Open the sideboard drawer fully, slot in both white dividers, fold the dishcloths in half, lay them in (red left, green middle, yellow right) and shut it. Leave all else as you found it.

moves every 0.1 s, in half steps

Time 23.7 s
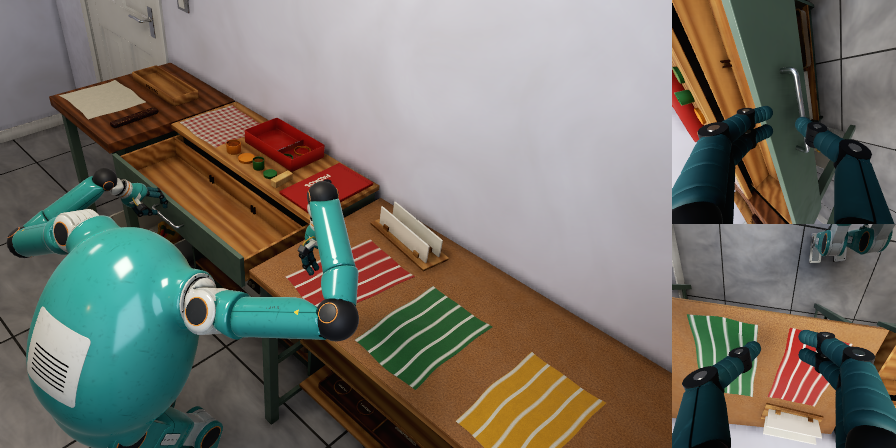C538 R505761536500600500418500557040t500467646i512524647m488524647e513731469 L365809664547578542427561469024t500521645i512480647m488480646e281797603

Rt500502500i500499500m500499500 L525448493496530538500
Rt500507498i500492498m500492498 L534456495499536533500
Rt500504500i500499500m500499500 L544468495501540526500
L554476495503544522500
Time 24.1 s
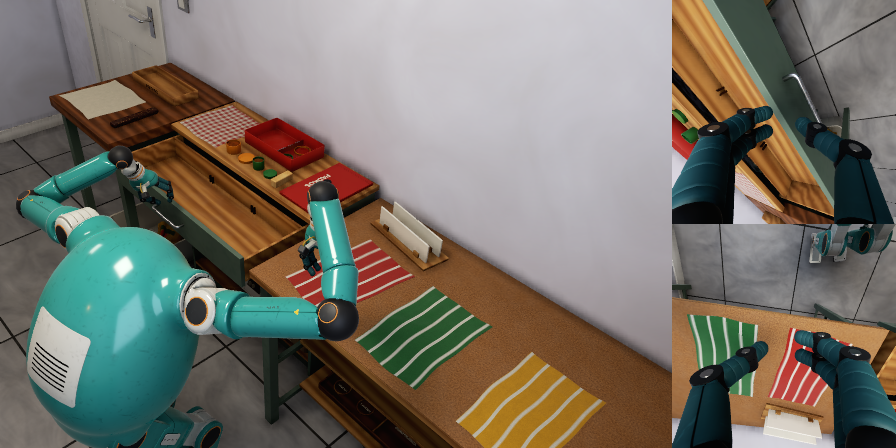C538 R505761536500600500418500557027t500475645i512519646m488519646e513731469 L371800662535588531409540489024t500521645i512480647m488480646e286777621

Rt500500501i500501500m500501500 L558480494504546518500
Rt500510497i500493498m500493498 L558478496504546518500e548444553
Rt500502500i500501500m500501500 L558478494504544518500e558460553
Ri500502501m500502501 L558478494504544520500e566480554
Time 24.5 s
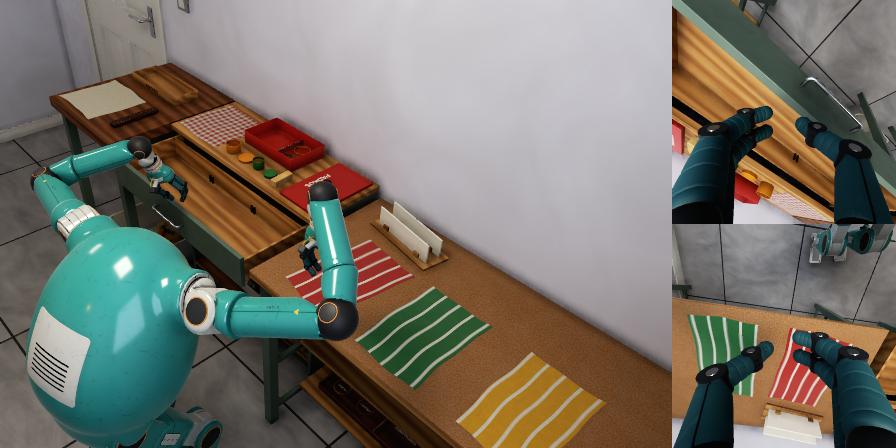C538 R505761536501600500418500557019t500481644i512517645m488517645e513731469 L384796661531593522406526522024t500521645i512480647m488480646e296765633

L558482496504546518500
L560480496504546518500
L560480494504546520500
L562478493506546519500e586492539
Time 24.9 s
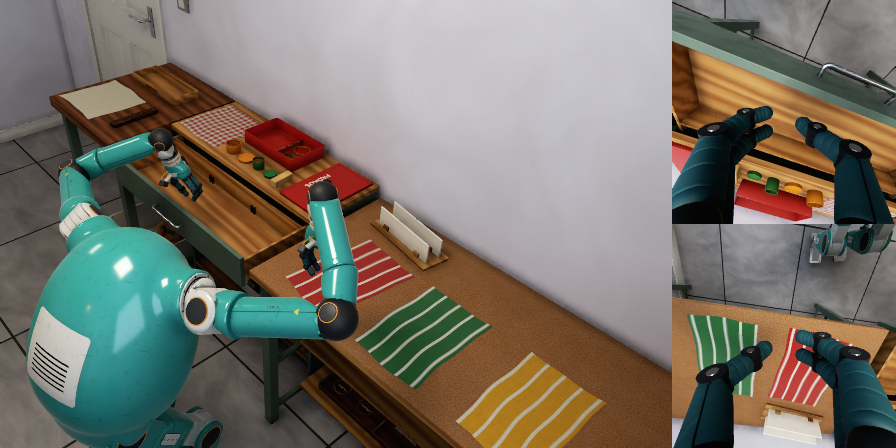C538 R505761536501600500418500557025t500478645i512520647m488520647e513731469 L396792660524596515416512553024t500521645i512480647m488480646e314765643

L560480494506544517500e576472531
L558480494504544518500e573460526
L556484494504546518500e568456521
L553486497505546513500e552460514
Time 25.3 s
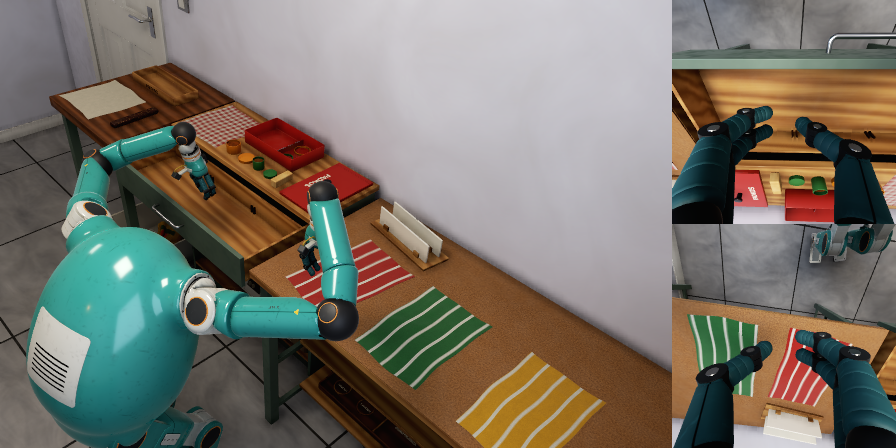C538 R505761536501600500418500557025t500478645i512521647m488521647e513731469 L408788658515598512438500579024t500521645i512480647m488480646e330758649

L543492501506548507500e534470507
L536496507507548503500e529482504
L535502509506548501500
L535502509506550499500
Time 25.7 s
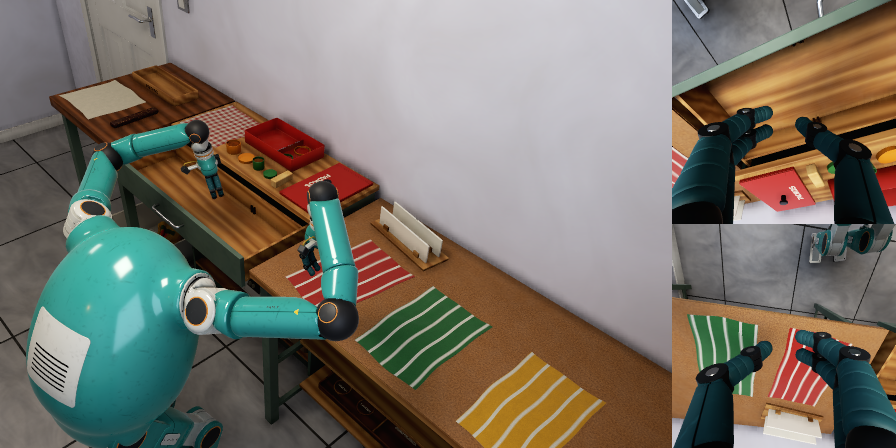C538 R505761536501600500418500557025t500478645i512521647m488521647e513731469 L417787659515598511470494595024t500521645i512480647m488480646e337754650

L534502507506550499500
L532500508506548501500
L533502510506548501500
L533502510506550501500
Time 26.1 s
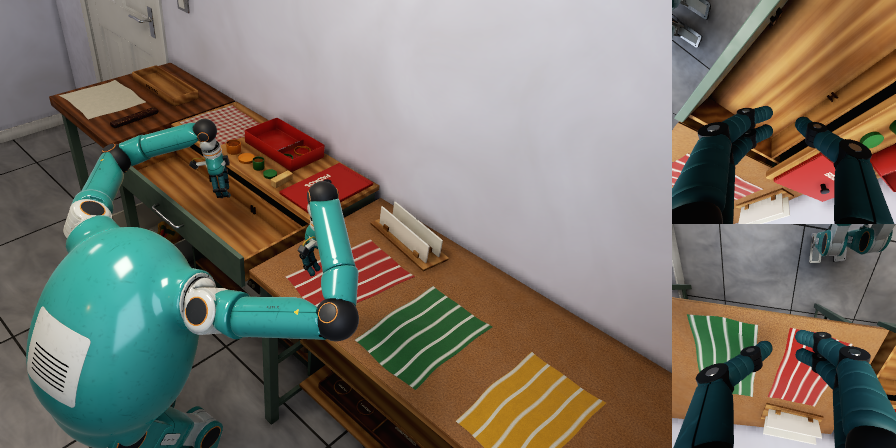C538 R505761536500600500418500557025t500478645i512521647m488521647e513731469 L424787661518598508506490599024t500521645i512480647m488480646e343755651

L535502509504550501500
L535502509504550501500
L532502508506548499500
L532500508506548499500
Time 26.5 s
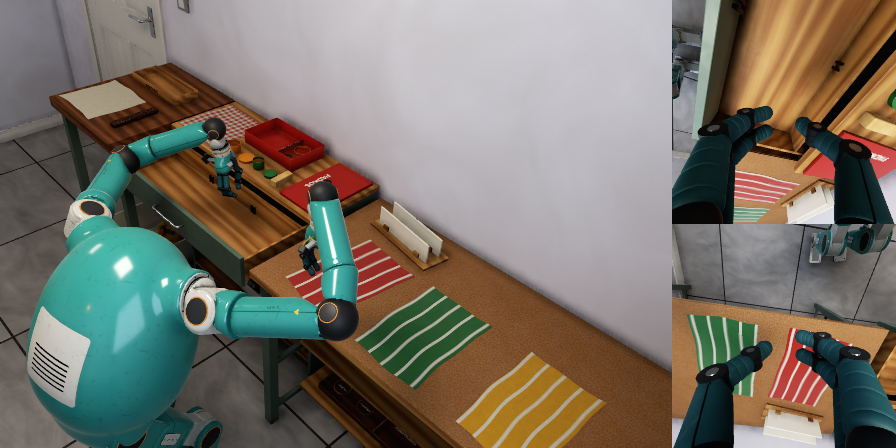C538 R505761536500600500418500557025t500478645i512521647m488521647e513731469 L431787662520598505538488592024t500521645i512480647m488480646e350756651

L533500510506548501500
L532502508506546501500
L526502505504536501500
L515502505504524499500
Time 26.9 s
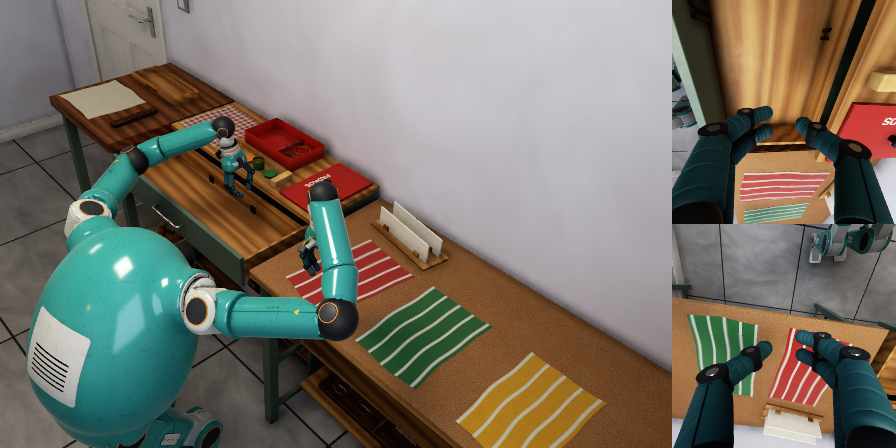C538 R505761536500600500418500557025t500478645i512521647m488521647e513731469 L438788664521598501567485573024t500521645i512480647m488480646e357756651

L509500502502514500500
hold
hold
hold
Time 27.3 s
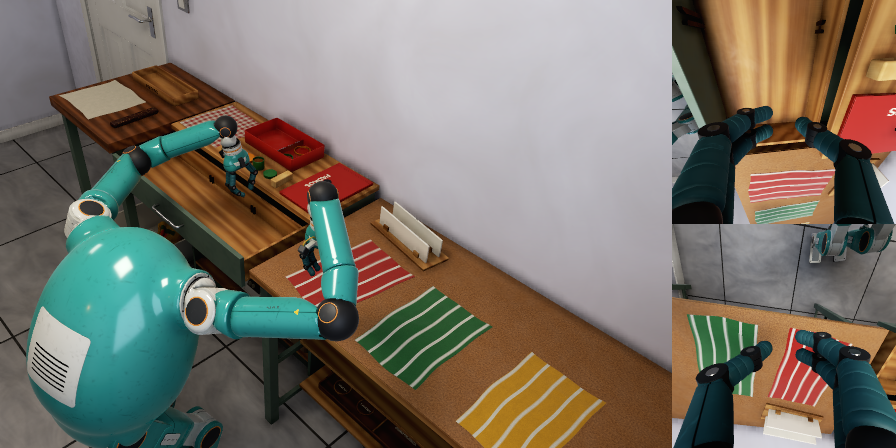C538 R505761536500600500418500557025t500478645i512521647m488521647e513731469 L439788664521598500573485567024t500521645i512480647m488480646e358756650

hold
R502500500
R506500501502500502500
R510502500504502501500
R516504499505502503500
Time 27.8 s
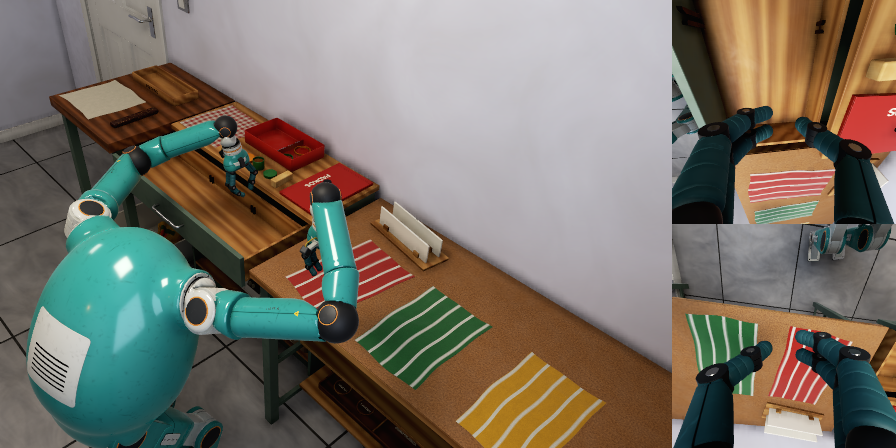C538 R506761536500600502418499558025t500478645i512521647m488521647e513732468 L439788664521598500573484567024t500521645i512480647m488480646e358756650

R520504500507502503500
R523504501509502504500e504524489
R527506501509502504500e504526489
R531510502511502506500e504530489
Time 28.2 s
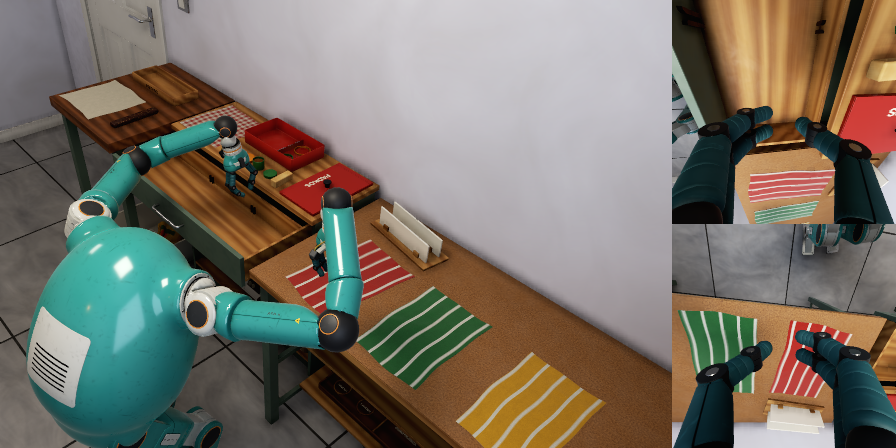C538 R511763537496600509419492558025t500478645i512521647m488521647e514736466 L439788664521598500573484567024t500521645i512480647m488480646e358756650

R533514501511502506500e504532489
R536516505512502508500e507538492
R537520509514500509500e507542496
R537526513516498509500e507548496
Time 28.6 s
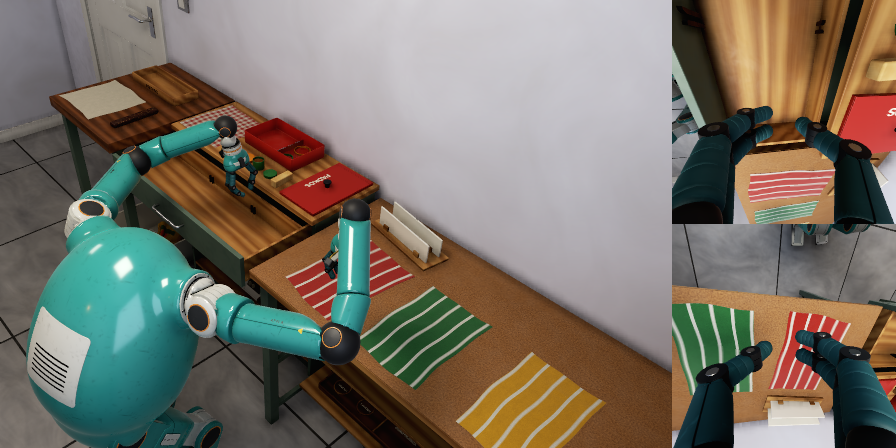C538 R519767539490598519420481557025t500478645i512521647m488521647e515744464 L439788664521598500573484567024t500521645i512480647m488480646e358756650

R536530517514496509500e511556504
R534534524514494509500e513554514
R531540530516494509500e512558518 Le500500500
R529544539516492509500e511560524
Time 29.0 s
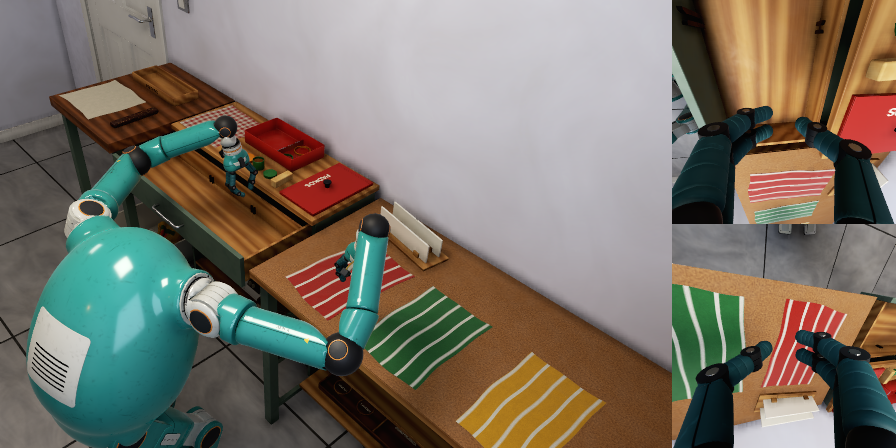C538 R525773544483595528420470552025t500478645i512521647m488521647e517756467 L439788664521598500573484567024t500521645i512480647m488480646e358756650

R523546550515488511500e514562536
R515548560514484509500e516554550
R508552568512482508500e516556558
R500542580513480505500e514546567
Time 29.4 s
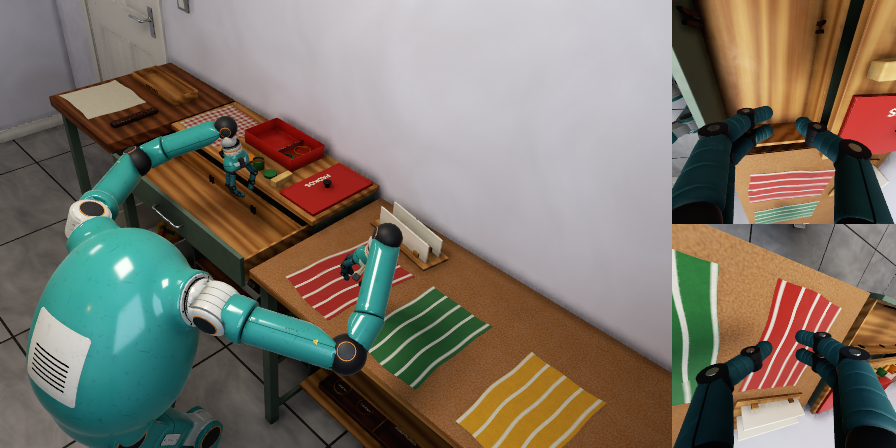C538 R528785559471589535417459537025t500478645i512521647m488521647e521768477 L439788664521598500573484567024t500521645i512480647m488480646e358756651

R490544588513476505500e511542573
R479544596511474502500e508538580
R470538602510472500500e506530587
R463530606509470496500e503518591
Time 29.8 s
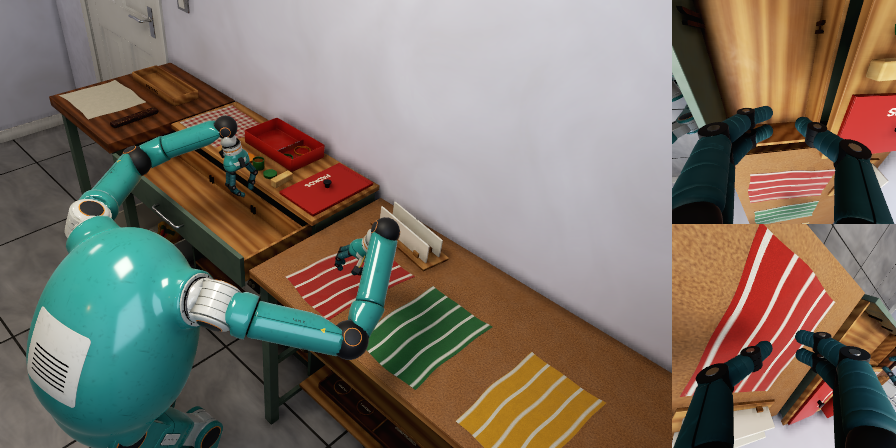C538 R522793580462586535412455515025t500478645i512521647m488521647e523776494 L439788664521598500573484567024t500521645i512480647m488480646e358756650

R455524605509468494500e499510594
R446518605508466490500e496500597
R440512602505466487500e492492598
R437506599505466485500e487482597
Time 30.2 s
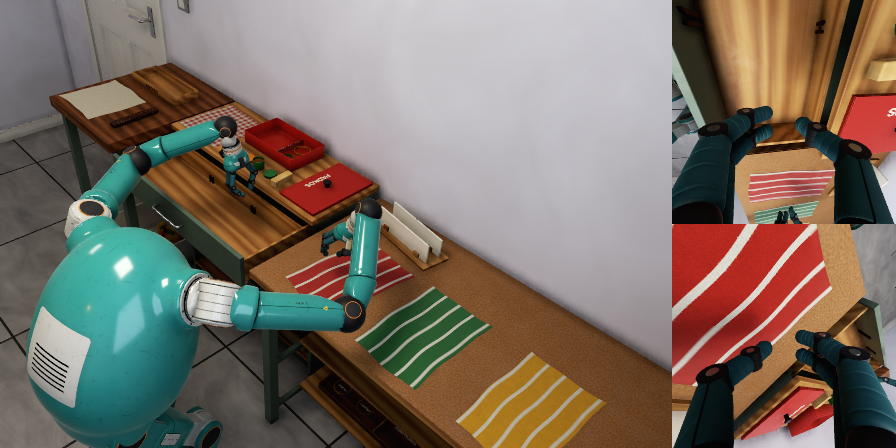C538 R510797603461588528408462490025t500478645i512521647m488521647e522776516 L439788664521598500573485567024t500521645i512480647m488480646e358756650

R436502593505466483500e482476592
R438496584506466478500e479468586
R439492578505468476500e476464583
R441490571505470476500e474462579
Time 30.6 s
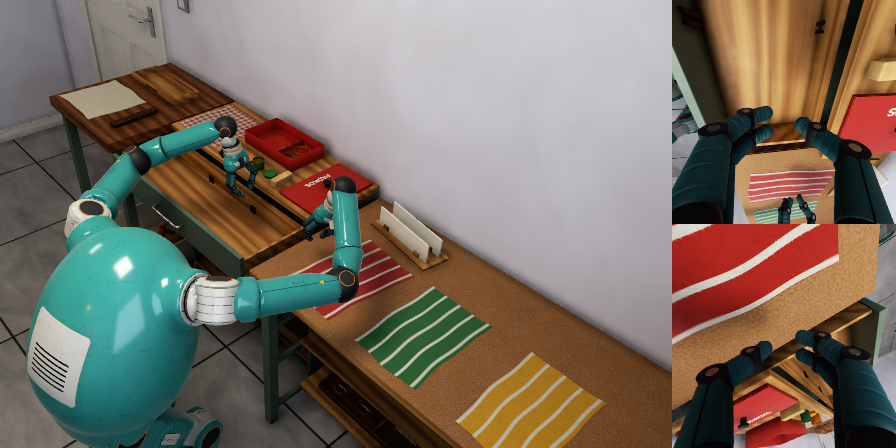C538 R496796621469592522409478465025t500478645i512521647m488521647e518769535 L439788664521598500573485567024t500521645i512480647m488480646e358756650

R444488565503470475500e472458569
R451484557503472475500e470454563
R456482552503476475500e469456556
R462482545505478474500e471458547
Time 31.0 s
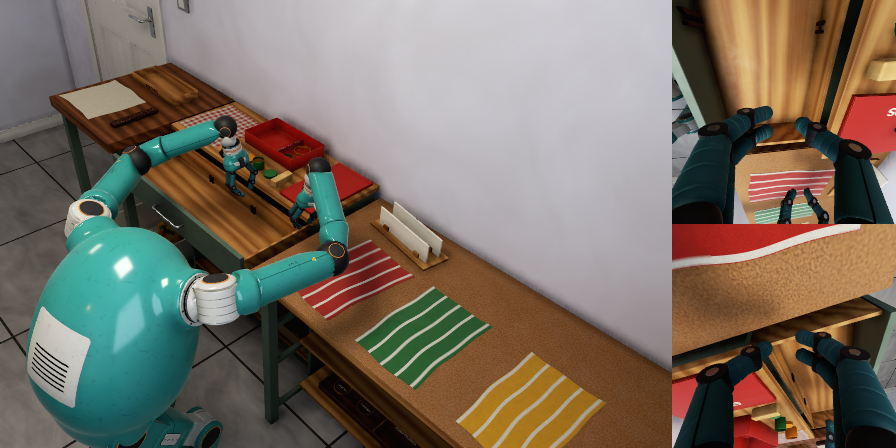C538 R486793633483597519415495447025t500478645i512521647m488521647e511760549 L439788664521598500573484567024t500521645i512480647m488480646e358756650

R467482539503480477500e472460541
R472484532504482479500e474466534
R477484527502486481500e476468530
R482484522503488483500e479470525
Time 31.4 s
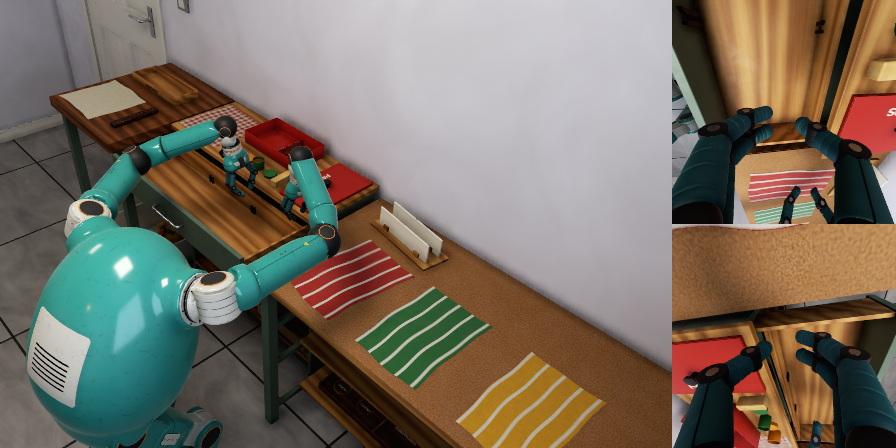C538 R481790639495598520423509437025t500478645i512521647m488521647e505752557 L439788664521598500573484567024t500521645i512480647m488480646e358756650

R486488519501490485500e481476518
R489490515502492489500e486482513
R494494509500496492500e491488506
R497496505501498496500
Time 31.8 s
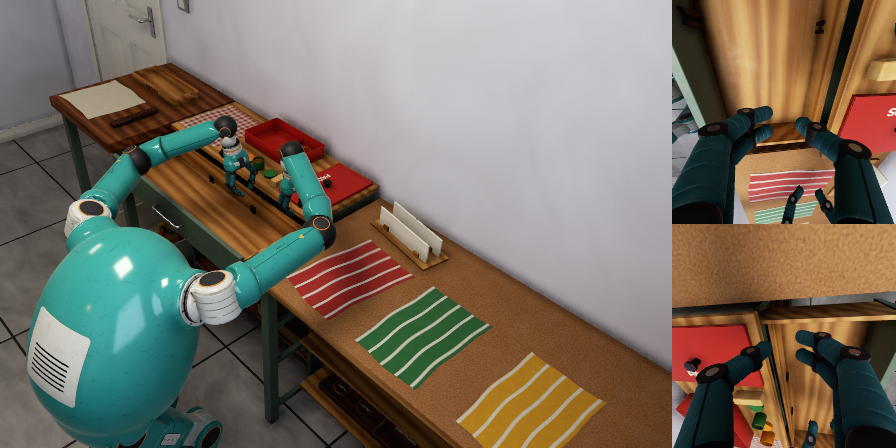C538 R479788642502598520427515433025t500478645i512521647m488521647e502748560 L439788664521598500573484567024t500521645i512480647m488480646e358756650

hold
hold
hold
B502498499
B506492496
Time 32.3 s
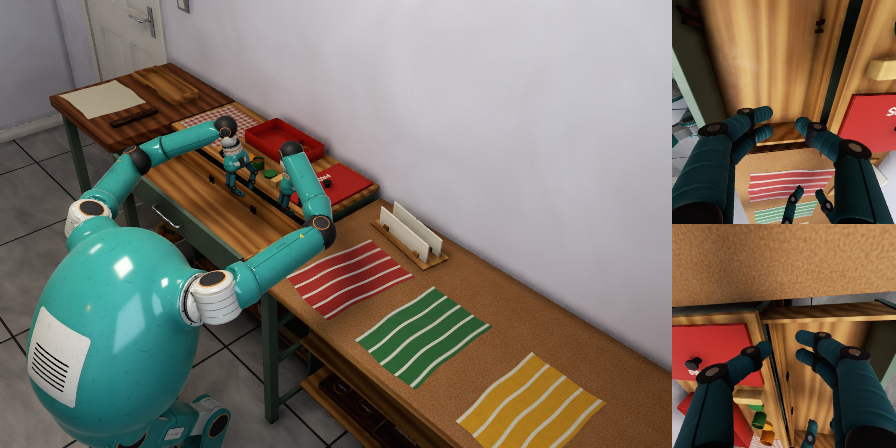C538 R479788642502598521427516433025t500478645i512521647m488521647e502748561 L440788664521598500573484567024t500521645i512480647m488480646e358756650

B512484491
B517477488
B521471485
B523468483
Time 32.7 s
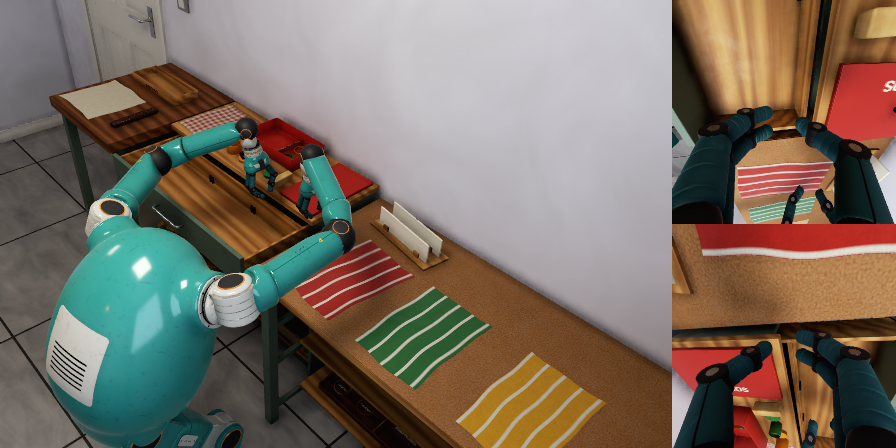C538 R494788639503598521425516436025t500478645i512521647m488521647e515748557 L456788663521598500575484564024t500521645i512480647m488480646e374756652

B524467483
L500500500 B524468483
B522470484
B519474486
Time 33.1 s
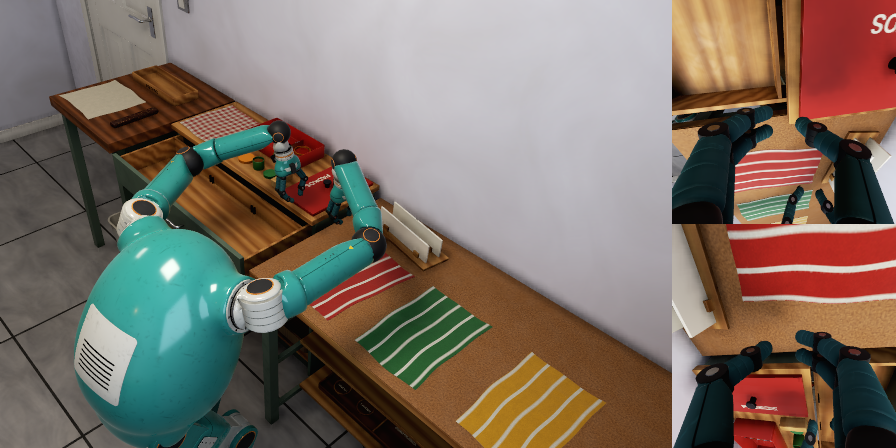C538 R520788633504598521422515440025t500478645i512521647m488521647e534748550 L483788659520598498578485560024t500521645i512480647m488480646e398756652

B515480490
B509488494
B504495497
B504496499
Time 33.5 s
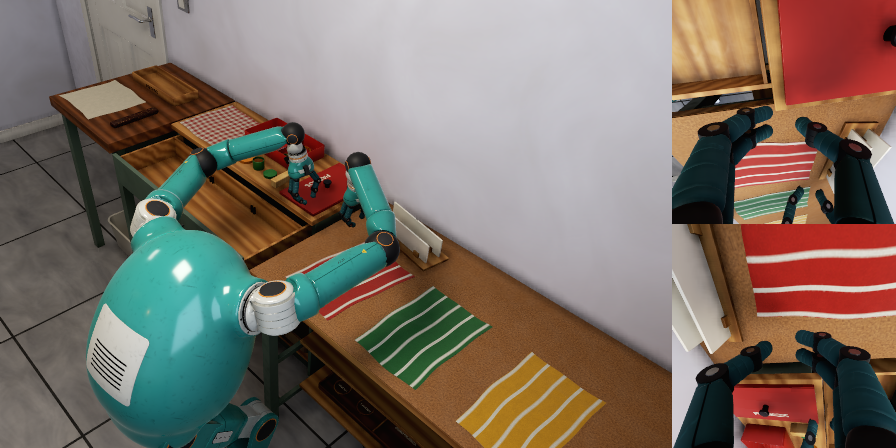C538 R528788631504598521421516441025t500478645i512521647m488521647e542748547 L491788657520598498579485559024t500521645i512480647m488480646e409756652

B509492499
B517485497
B524479495
B529473495
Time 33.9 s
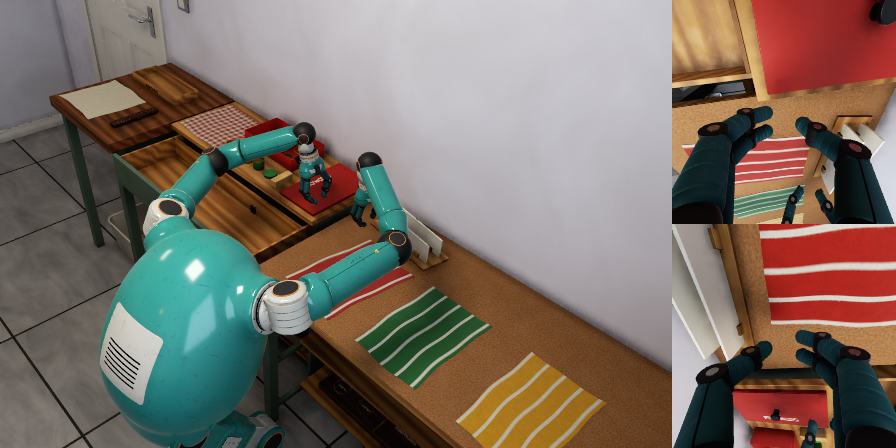C538 R539788632504598520420516442025t500478645i512521647m488521647e551748548 L503788658521598498580484558024t500521645i512480647m488480646e418756654

B534469495
B537466494
B539465493
B539465493
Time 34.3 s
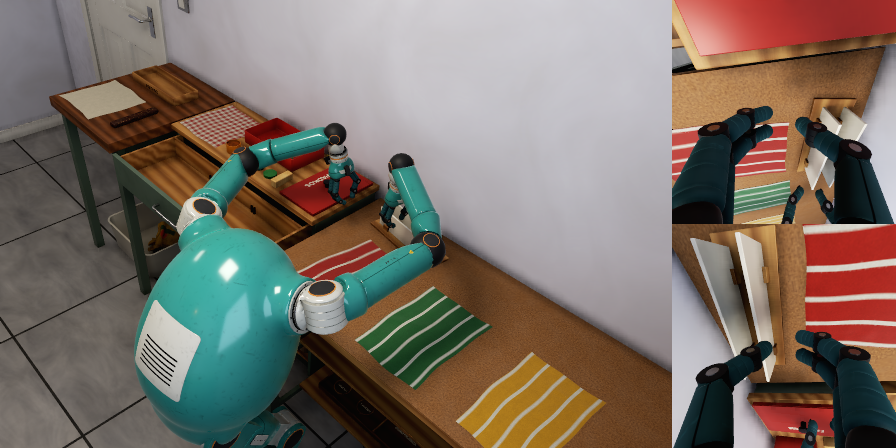C538 R563788632505598520419516444025t500478645i512521647m488521647e572748548 L527788659521598498581484557024t500521645i512480647m488480646e441756656

B538466494
B536467494
B533470494
B529474495
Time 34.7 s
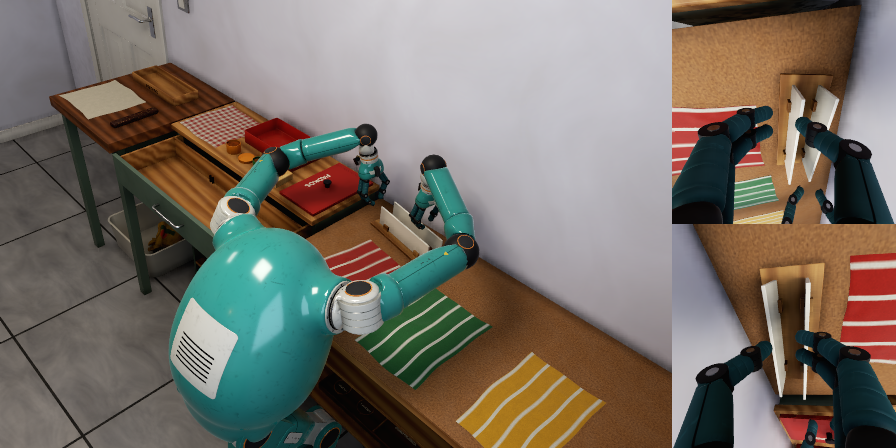C538 R586788632505598520418516445025t500478645i512521647m488521647e594748548 L550788660520598497582485555024t500521645i512480647m488480646e465756658

B524479496
B517484497
B510491498
hold
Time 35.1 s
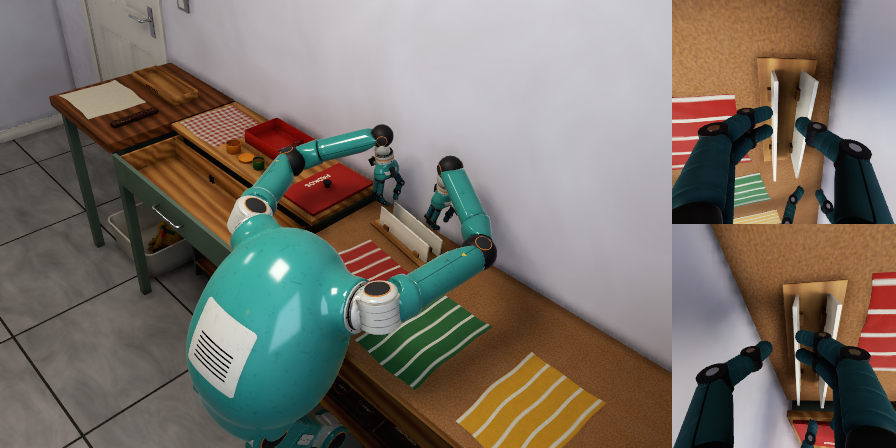C538 R596788632505598520417515446025t500478645i512521647m488521647e605748547 L560788660520598497582485554024t500521645i512480647m488480646e477756659

hold
hold
hold
hold
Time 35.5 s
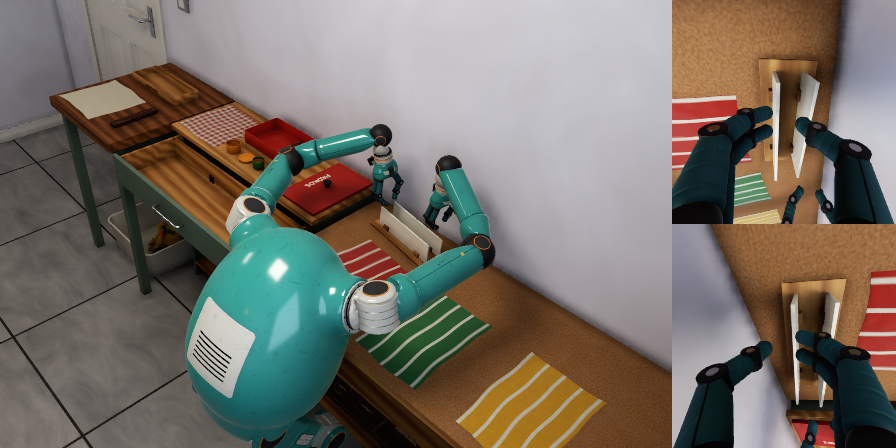C538 R595788632505598520418516446025t500478645i512521647m488521647e604748547 L559788660520598497582484554024t500521645i512480647m488480646e476756659

R493512508497498505500 L507512492497500505500
R486524513494496509500 L513522483494500509500
R482536520491496514500 L519536476491502514500
R482544520489496515500 L519544474489502517500
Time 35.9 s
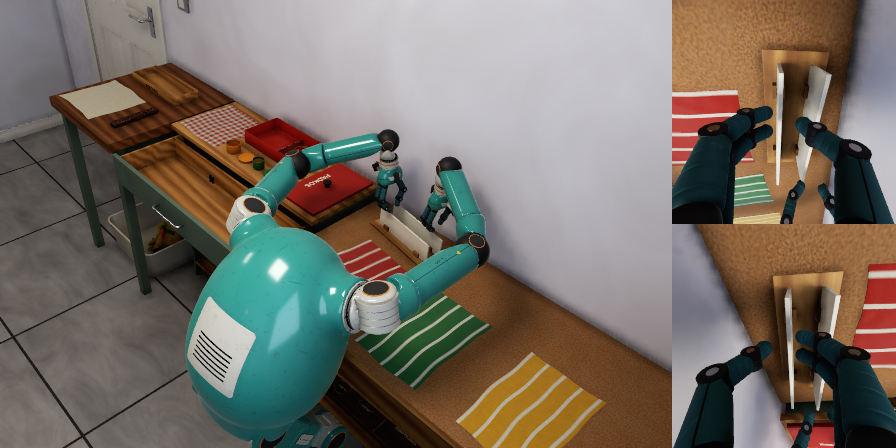C538 R592793635497599515418506443025t500478645i512521647m488521647e602750551 L562793656513599492584494554024t500521645i512480647m488480646e482757658

R485544515492498510500 L512544481
R493540508497500505500 L504538491497500505500
R498536500 L502536498
R500536500 L502536500
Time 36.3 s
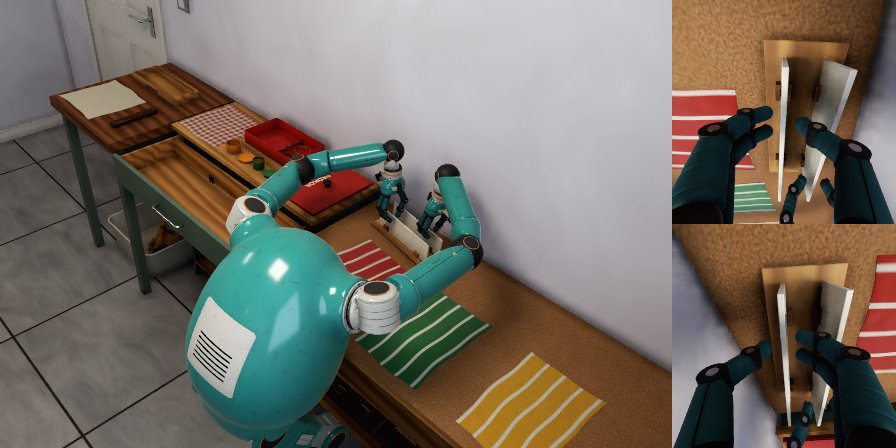C538 R590802636494599512418502443025t500478645i512521647m488521647e599755554 L563802654509599489584499554024t500521645i512480647m488480646e485761656

R502528500 L500530500
R500520500 L500520500
R500510500 L500510500
hold
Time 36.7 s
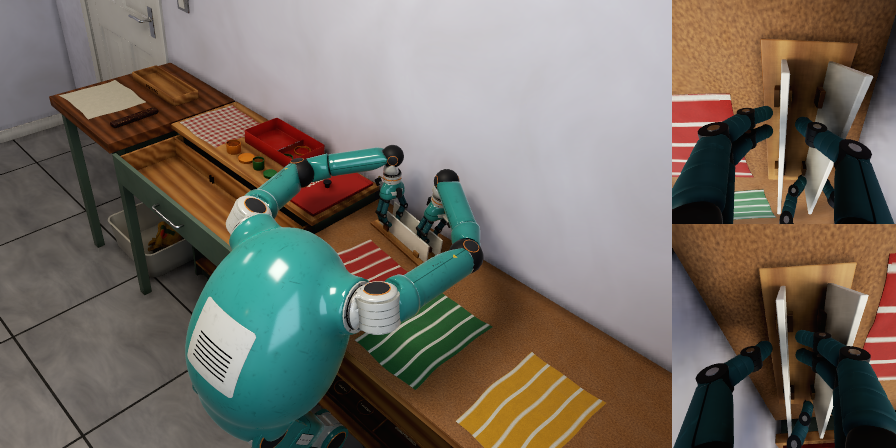C538 R590806636494599513418502443025t500478645i512521647m488521647e600757554 L563806654509599489584498554024t500521645i512480647m488480646e485763656

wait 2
Rt500505500i500495500m500495500 Lt500495500i500505500m500504500
hold
Rt500505500i500495500m500495500 Lt500495500i500505500m500504500
Rt500505500i500495500m500495500 Lt500495500i500505500m500504500
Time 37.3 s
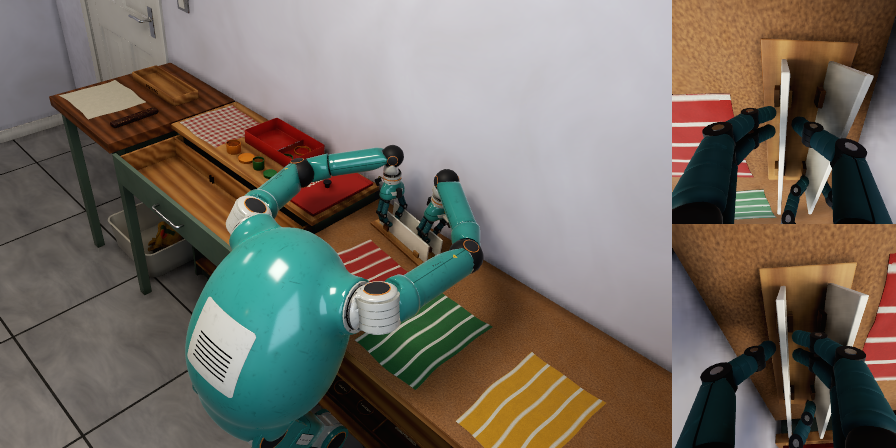C538 R590806636494599513418502443016t500483645i512516647m488516647e600757554 L563806654509599489584498554016t500517645i512484647m488484646e485763656

Rt500505500i500495500m500495500 Lt500495500i500505500m500504500
Rt500505500i500495500m500495500 Lt500495500i500505500m500504500
Rt500505500i500495500m500495500 Lt500495500i500506500m500504500
Rt500505500i500495500m500495500 Lt500495500i500506500m500504500
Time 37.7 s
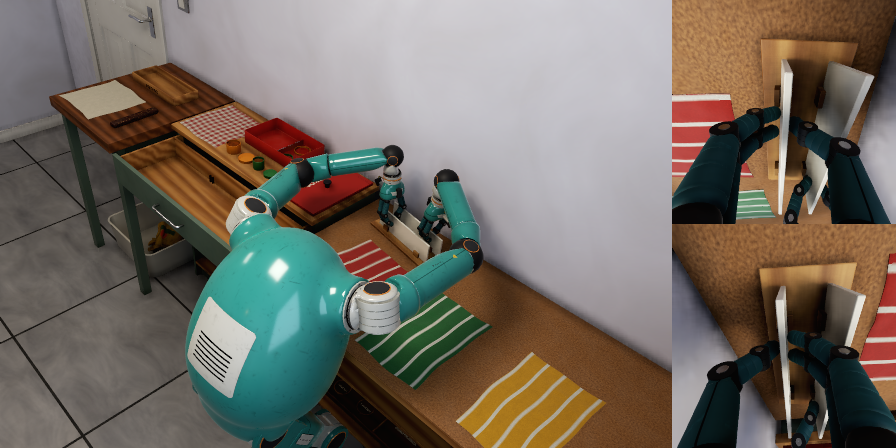C538 R590806636494599513418502443006t500488645i512511647m488511647e600757554 L563805654509599489584498554006t500511645i512489647m488488646e485763656

Rt500505500i500494500m500494500 Lt500497500i500503500m500504500
Rt500505498i500496498m500496498 Lt500501500i500501499m500504500
Rt500516492i500487494m500487494 Lt500498499i500503499m500501500
Rt500526484i500480489m500480489 L500500500t500487494i500512495m500507497
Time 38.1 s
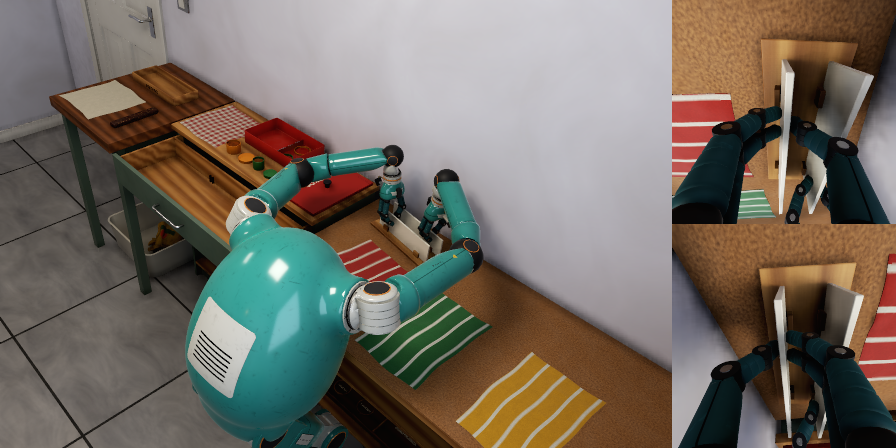C538 R590806636494599513418502443002t500490646i512509647m488509647e600757554 L563805654509599489584498554004t500511646i512490647m488491647e485763656

Rt500528482i500478488m500477488 Lt500476487i500519491m500515492
Rt500528482i500477487m500477487 Lt500470481i500525487m500521488
Ri500477488
Rt500527483 L500498500m500521489
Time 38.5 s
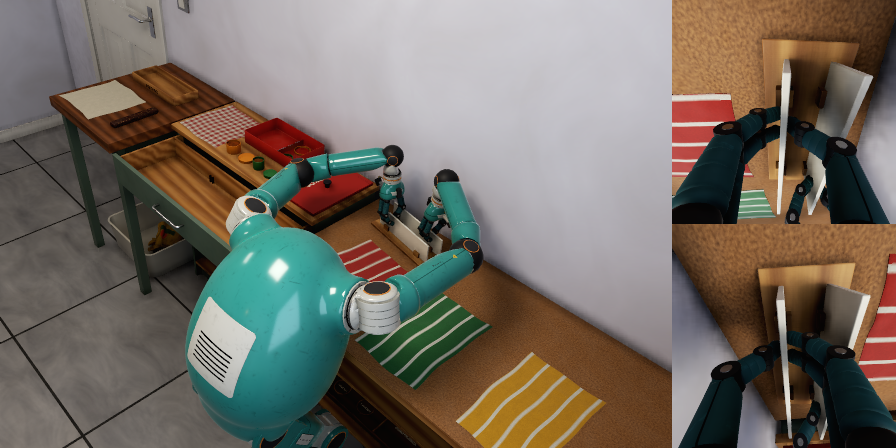C538 R590806636494599513418502443000t500492645i512508646m488508646e600757554 L563805654509599489584498554000t500508645i512491647m488491646e485763656

Rm500477488 Lt500472483
L500496502
L498496502
R500500498
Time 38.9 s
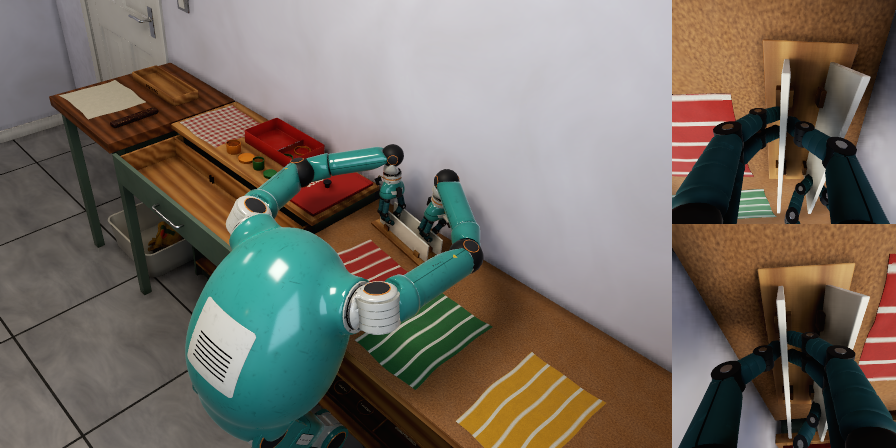C538 R590806636494599513418502443000t500492645i512508646m488508646e600757554 L563805654509599489584498554000t500508645i512491647m488491646e485763656

L500498500
L500496500
R500498500 L500494500
R500496500 L500492500
